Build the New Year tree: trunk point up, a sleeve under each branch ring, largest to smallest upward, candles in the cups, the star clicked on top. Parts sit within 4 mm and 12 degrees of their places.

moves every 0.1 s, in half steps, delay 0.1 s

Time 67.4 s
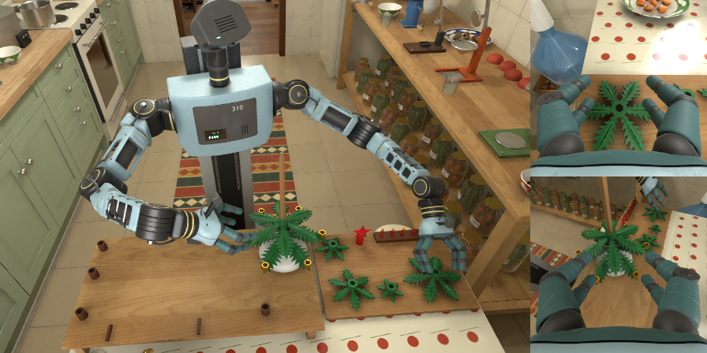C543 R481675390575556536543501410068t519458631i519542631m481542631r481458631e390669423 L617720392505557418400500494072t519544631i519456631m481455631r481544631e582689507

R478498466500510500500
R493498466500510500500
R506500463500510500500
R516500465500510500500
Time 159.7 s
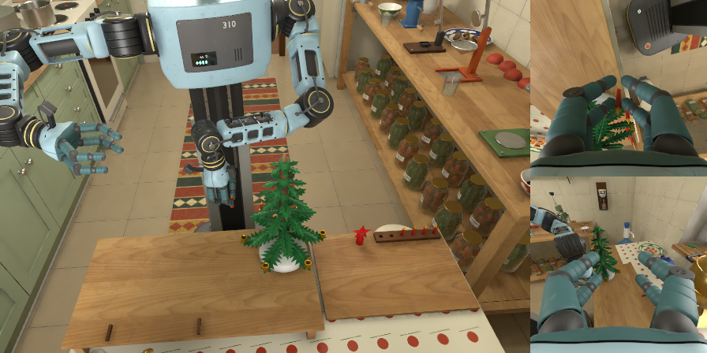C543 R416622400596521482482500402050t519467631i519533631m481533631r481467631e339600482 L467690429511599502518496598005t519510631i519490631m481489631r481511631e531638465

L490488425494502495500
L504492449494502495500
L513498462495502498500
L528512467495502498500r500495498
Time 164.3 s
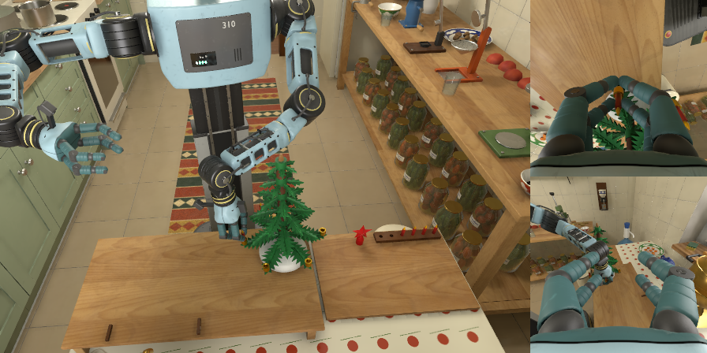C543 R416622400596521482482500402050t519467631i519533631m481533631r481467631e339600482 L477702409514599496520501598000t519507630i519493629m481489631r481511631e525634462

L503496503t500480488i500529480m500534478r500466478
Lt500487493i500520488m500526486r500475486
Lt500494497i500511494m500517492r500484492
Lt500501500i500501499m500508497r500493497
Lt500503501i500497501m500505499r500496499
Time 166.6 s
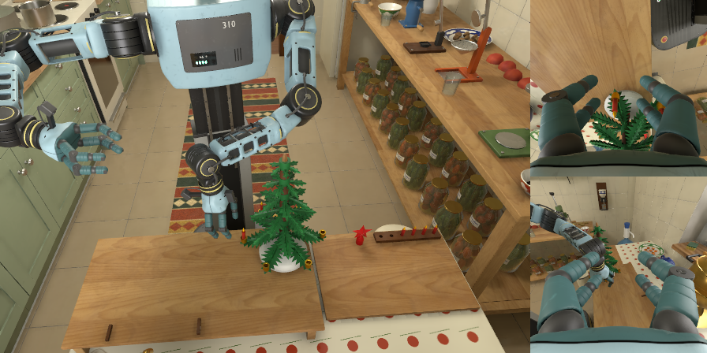C543 R416622400596521482482500402050t519467631i519533631m481533631r481467631e339600482 L468695414514599496519501598055t519536631i519465631m481465631r481535631e522633461

L488532651500482500500e536554543
L505540658502480501500
L521542652503478499500
L534542637503480499500
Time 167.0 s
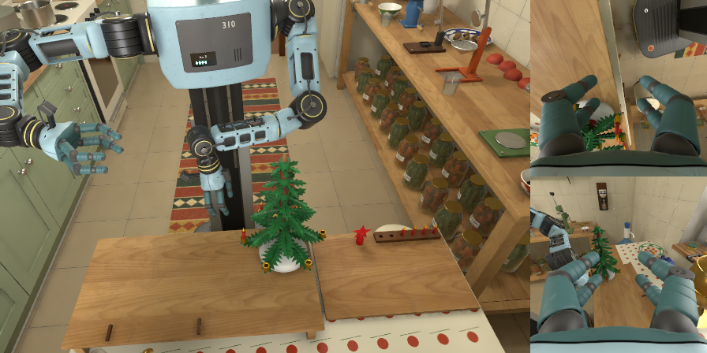C543 R416622401596521482482500402050t519467631i519533631m481533631r481467631e339600482 L465700439515599497508502600055t519536631i519464631m481464631r481536631e527641468

L543536608503484499500
L546528578503488499500
L541518550503492499500
L536514532503494499500
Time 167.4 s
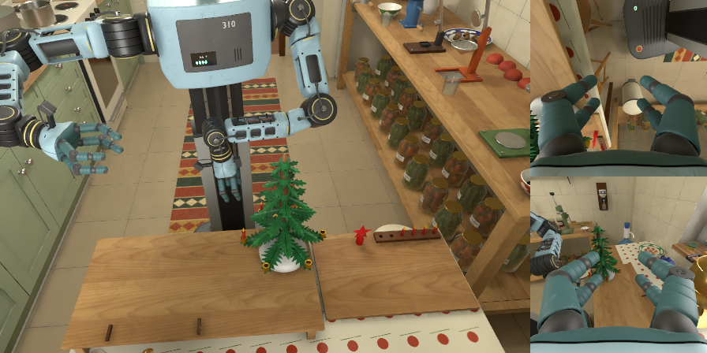C543 R416622401596521482482500402050t519467631i519533631m481533631r481467631e339600482 L472706457515599499499501600055t519536631i519464631m481464631r481536631e537648478

L544514529500494500500
L562516533500490500500e558496527
L593520538500488500500e585486541
L616522540502486501500e599476552
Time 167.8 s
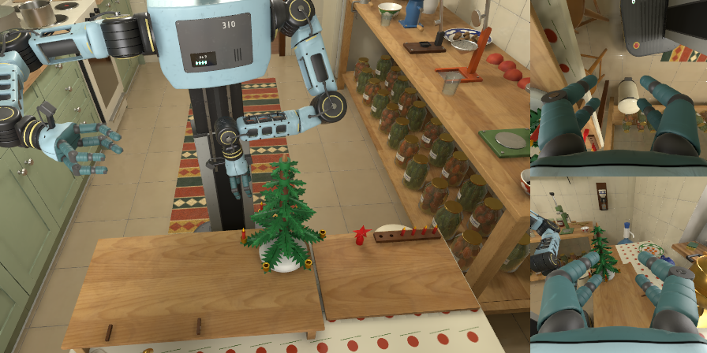C543 R416623400596520482482500402050t519467631i519533631m481533631r481467631e339600482 L483709463515599500493501600055t519536631i519464631m481464631r481536631e549648485

L617518532501486498500
L602512518501488498500
L574506507501490498500
L552502502
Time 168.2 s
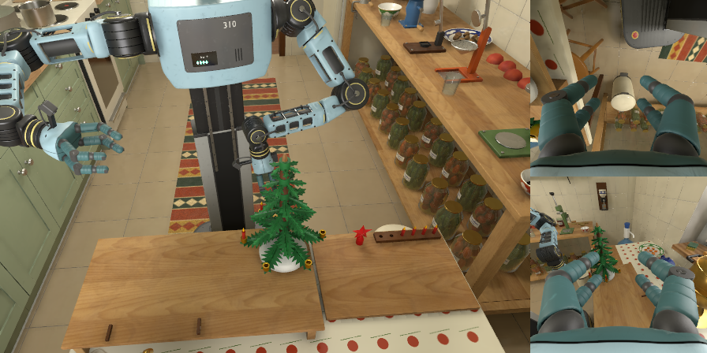C543 R416622401596521482482500402050t519467631i519533631m481533631r481467631e339600482 L501712467515599501486501599055t519536631i519464631m481464631r481536631e561644492

L547500497500494500500
L559498492500494500500
L589494483501490498500
L616490472501486498500
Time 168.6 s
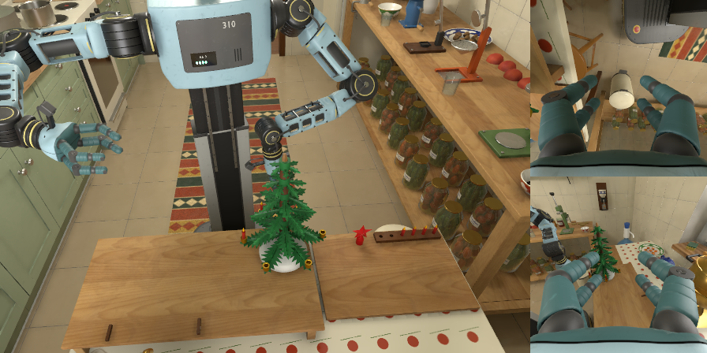C543 R416622400596520482482500402050t519467631i519533631m481533631r481467631e339600482 L510712466515599503482500598055t519536631i519464631m481464631r481536631e568640497

L637482459500484500500
L648476451500482500500e557428535
L649470443500482500500e548430529
L647466437499482497500e537438521
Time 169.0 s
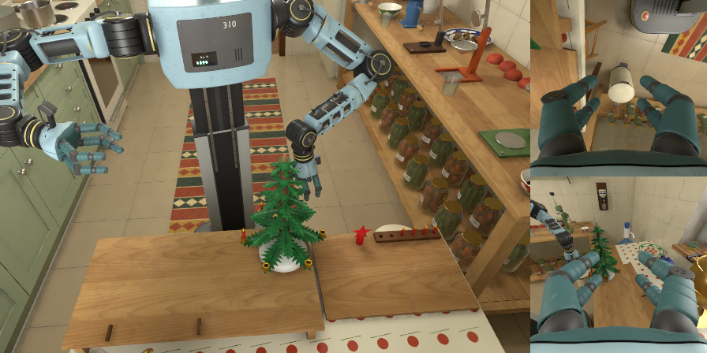C543 R416622401596521482482500402050t519467631i519533631m481533631r481467631e339600482 L538708457514599505471500596055t519536631i519464631m481464631r481536631e581626505

L644464434499482497500
L645462432499482497500
L643462431500482500500
L643462433500482500500
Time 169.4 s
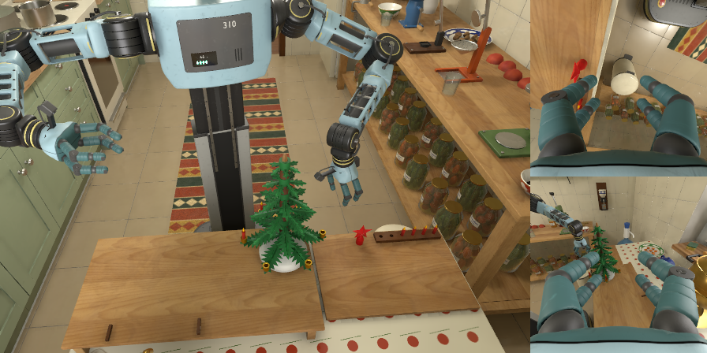C543 R416622400596521482482500402050t519467631i519533631m481533631r481467631e339600482 L561702447514599506461500592055t519536631i519464631m481464631r481536631e585620507

L643462433498482499500
L640462434499482497500
L629464438499484497500
L613468444499486497500
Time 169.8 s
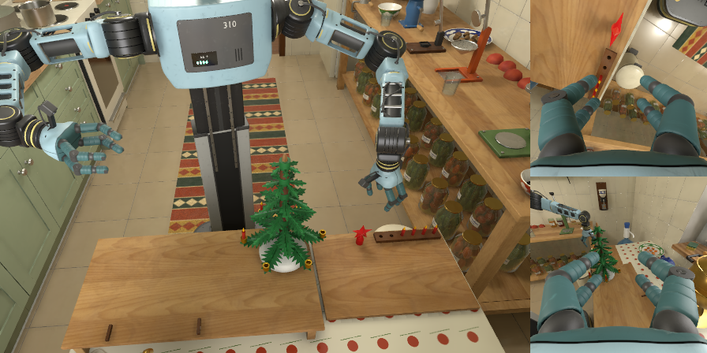C543 R416622401596521482482500402050t519467631i519533631m481533631r481467631e339600482 L586695434513599508451499587055t519536631i519464631m481464631r481536631e585617504

L587476458499488497500
L561484473
L530490487
L511496496
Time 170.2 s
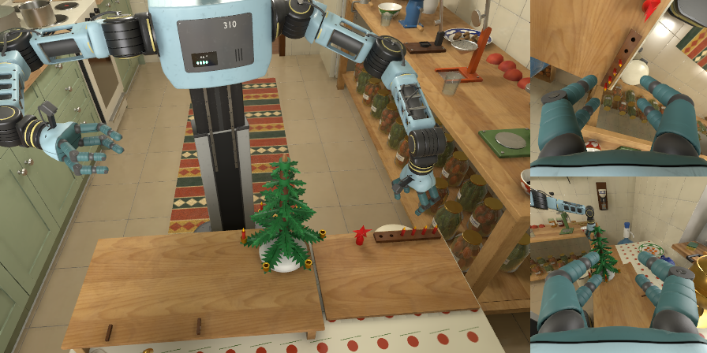C543 R416622400596521482482500402050t519467631i519533631m481533631r481467631e339600482 L601691427513599509445499584055t519536631i519464631m481464631r481536631e583617496

hold
hold
L499500502
L499500502500498500500
hold
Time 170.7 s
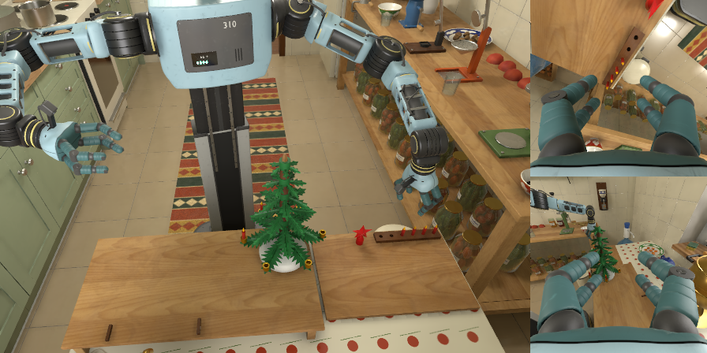C543 R416622401596521482482500402050t519467631i519533631m481533631r481467631e339600482 L602691427513599509445500584055t519536631i519464631m481464631r481536631e582617495

hold
L500498504 B500501499
L501498507 B500501497
L504500511 B500502496
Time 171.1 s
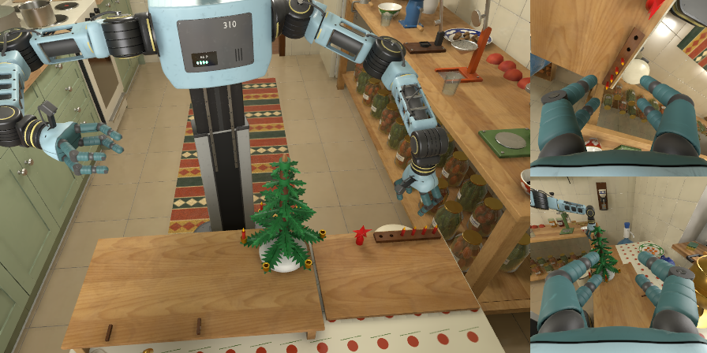C543 R416622401596521482482500402050t519467631i519533631m481533631r481467631e339600483 L602691427513599509445500583055t519536631i519464631m481464631r481536631e583617495

L503500512500498500500 B500502495
L503500517500496500500 B500503494
L504498520500496500500 B500503492
L505498522500496500500 B500504491
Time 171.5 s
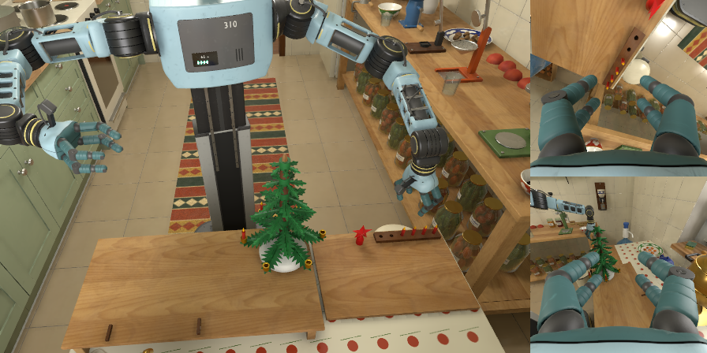C543 R415622401596521481480500402050t519467631i519533631m481533631r481467631e339600485 L602691427513599509445500584055t519536631i519464631m481464631r481536631e584617495

L504498524500496500500 B500504490
L505500527500494500500 B500505489
L506500529500494500500 B501506487
L507500532500492500500 B501506486
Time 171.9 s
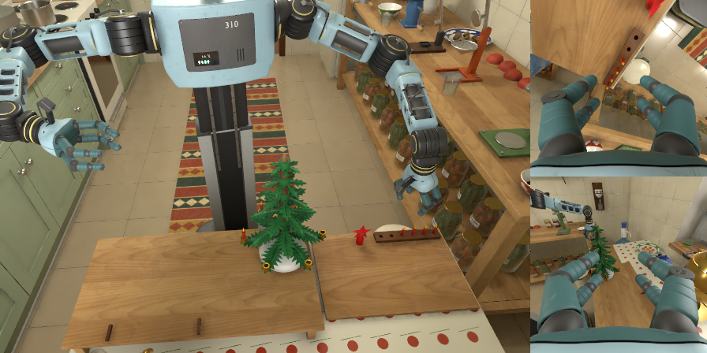C543 R413622403595521478477500403050t519467631i519533631m481533631r481467631e340600489 L602691427514599509445500584055t519536631i519464631m481464631r481536631e586616495

L509500533500492500500 B500506485
L510500535500492500500 B500507484
L509498539500492500500 B500508483
L510498542500492500500 B500508482
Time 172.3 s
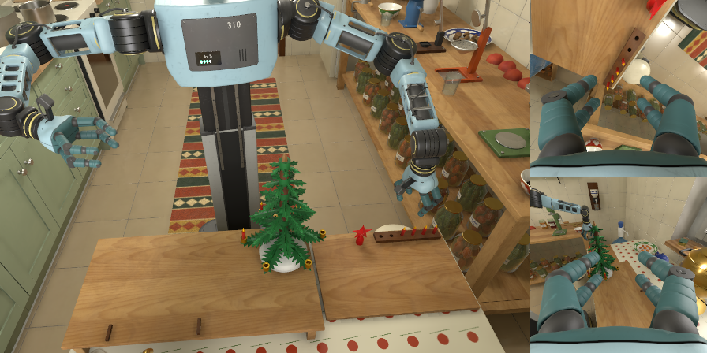C543 R411622406594521474473500404050t519467631i519533631m481533631r481467631e342600495 L602691426514599509445500584055t519536631i519464631m481464631r481536631e590614495

L511498543500490500500 B500508481
L511500544502490501500 B501508480
L509498544502490501500 B501509480
L510500546502490501500 B501509479
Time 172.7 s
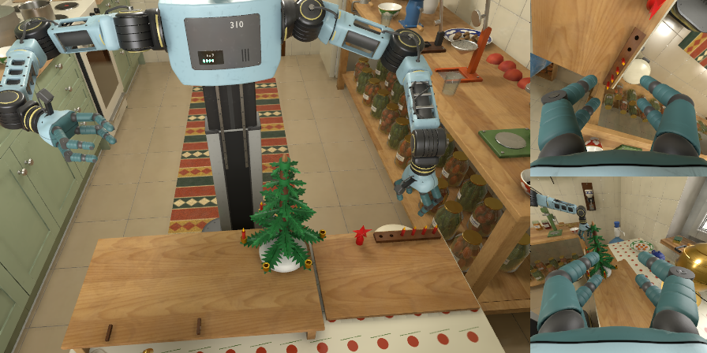C543 R408622410593521468468500405050t519467631i519533631m481533631r481467631e344600502 L602691426514599509445500584055t519536631i519464631m481464631r481536631e594612494

L511498549500490500500 B500510478
L512500551499490502500 B500510478
L513498554499488502500 B500510477
L513500554500488500500 B501510476
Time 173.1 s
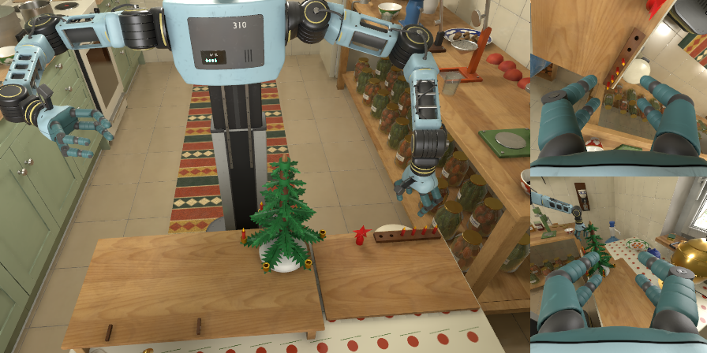C543 R405622414590521462461500408050t519467631i519533631m481533631r481467631e347600510 L602691426514599509446500584055t519536631i519464631m481464631r481536631e599608493

L512498551500488500500 B501510476
L514500552500488500500 B501511476
L515498555502488501500 B501511476
L514500557502488501500 B500511475
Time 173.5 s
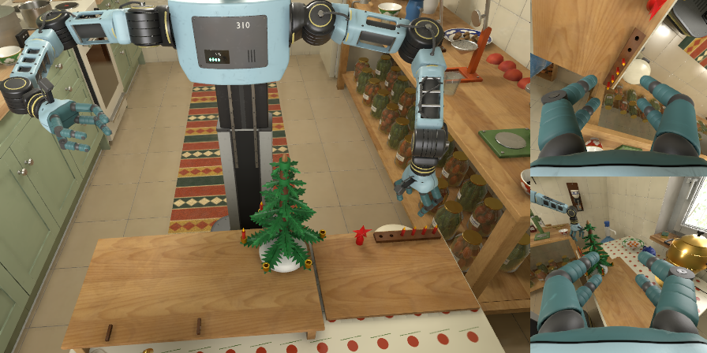C543 R402622419587521456455500411050t519467631i519533631m481533631r481467631e351600519 L602691426514599508445501584055t519536631i519464631m481464631r481536631e603603490

L514500557500488500500 B500510475
L513498559500488500500 B501511475
L511498558500488500500 B501511475
L513500554502488501500 B500511475
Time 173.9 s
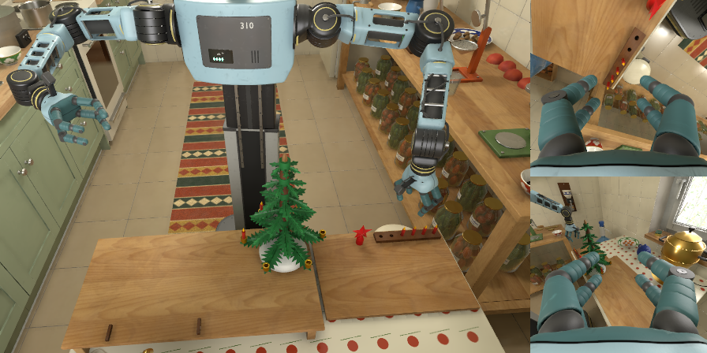C543 R399622425584521449448500414050t519467631i519533631m481533631r481467631e356600528 L602691426514599508445501584055t519536631i519464631m481464631r481536631e607597486

L515500555502488501500 B500511475
L515498555500488500500 B501511475
L514498557500488500500e504472535 B501510476
L513500554500488500500e503476532 B501510476
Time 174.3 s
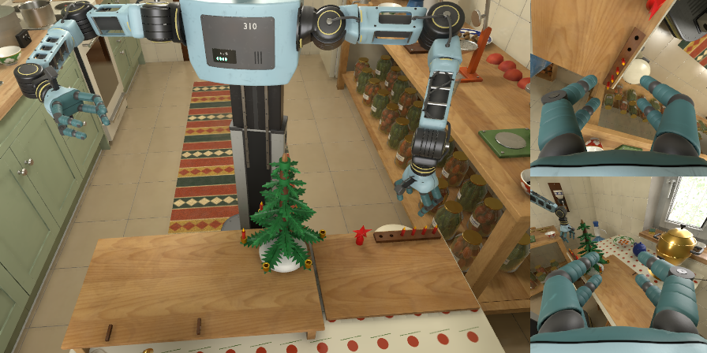C543 R397622431580521443442500419050t519467631i519533631m481533631r481467631e361600537 L602691426514599509446500584055t519536631i519464631m481464631r481536631e610591481

L511498553500488500500e502474529 B500510476
L512498551502488501500 B500510477
L512500551502488501500 B501510478
L513500550502490501500 B501510478
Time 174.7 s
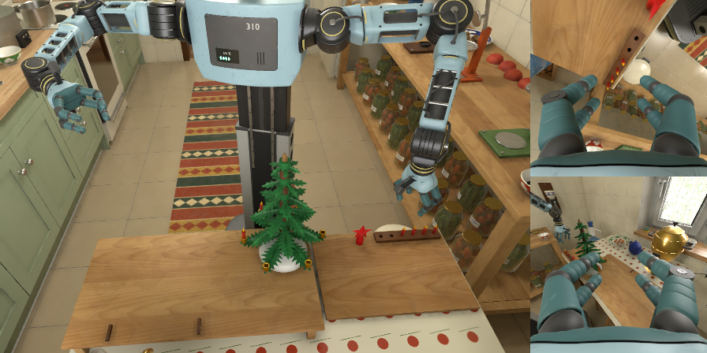C543 R395622436575521438436500423050t519467631i519533631m481533631r481467631e367600545 L602691426514599508445501584055t519536631i519464631m481464631r481536631e611586477

L512500547500490500500 B500509478
L510500546500490500500 B500509480
L510498546500490500500 B501509481
L511498544500490500500 B501508481
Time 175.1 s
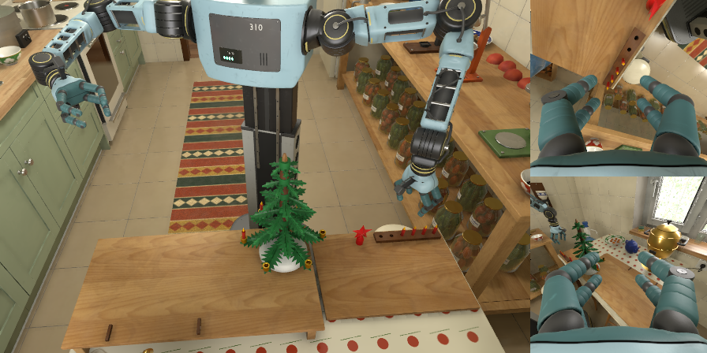C543 R393622441571521433431500427050t519467631i519533631m481533631r481467631e373600552 L602691426514599509445500584055t519536631i519464631m481464631r481536631e612581471

L510500540500492500500 B500508482
L509500539500492500500 B500507483
L509498537500492500500 B500507484
L508498535502492501500 B500506485
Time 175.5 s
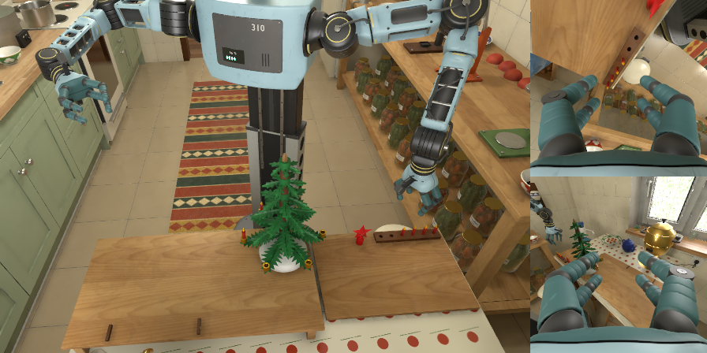C543 R392622446567521429427500432050t519467631i519533631m481533631r481467631e379600558 L602691427514599509445500584055t519536631i519464631m481464631r481536631e612577466

L507498532500492500500 B500506486
L506500529500494500500 B501506487
L505500527500494500500 B501505488
L507500523 B500505490
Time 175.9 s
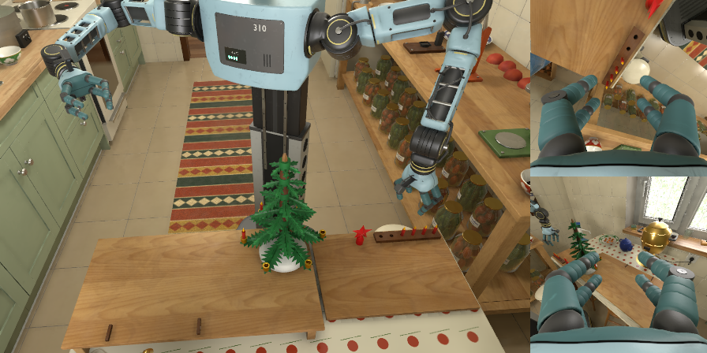C543 R392622450564521426424500435050t519467631i519533631m481533631r481467631e383600562 L602691427514599508445501583055t519536631i519464631m481464631r481536631e612574462

L505500522500496500500 B500504491
L504500520500496500500 B500503492
L503500517500496500500 B500503493
L502498514 B500503495
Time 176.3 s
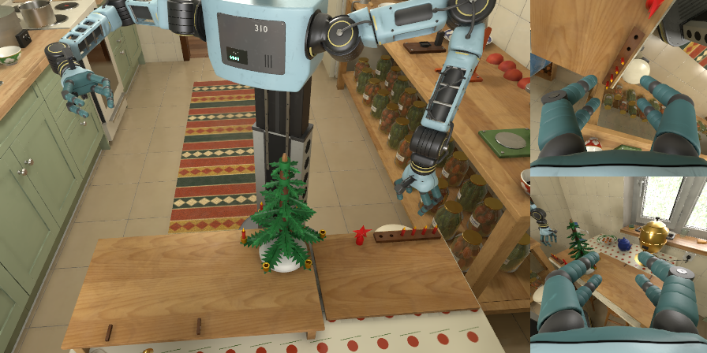C543 R392622452562521424423500436050t519467631i519533631m481533631r481467631e385600564 L602691427514599509445500584055t519536631i519464631m481464631r481536631e612573461

L504498511500498500500 B500502496
L504500506
L502500505 B500500499
hold
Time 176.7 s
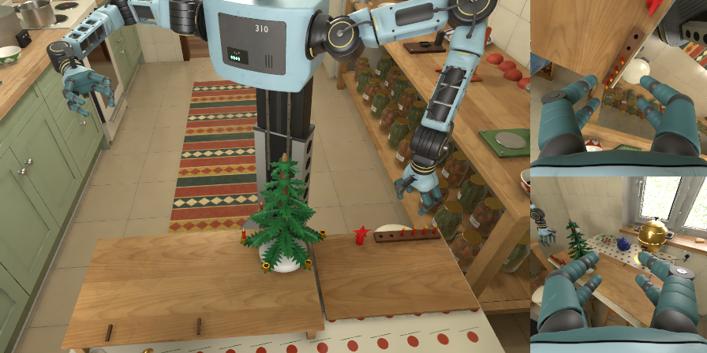C543 R392622453561521424422500437050t519467631i519533631m481533631r481467631e387600565 L602691427514599509445500583055t519536631i519464631m481464631r481536631e612572460

hold
hold
hold
L500514500500492500500
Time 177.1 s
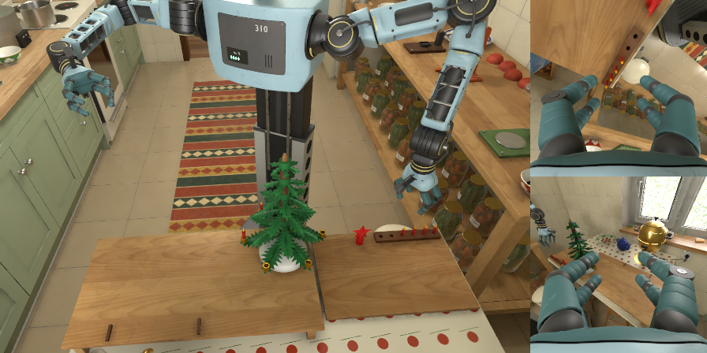C543 R392622453561521424422500437050t519467631i519533631m481533631r481467631e386600565 L602691428514599509445500583055t519536631i519464631m481464631r481536631e612572460

L501532498500480500500
L500560496500464500500
L500580496501452498500
L500584496501450498500
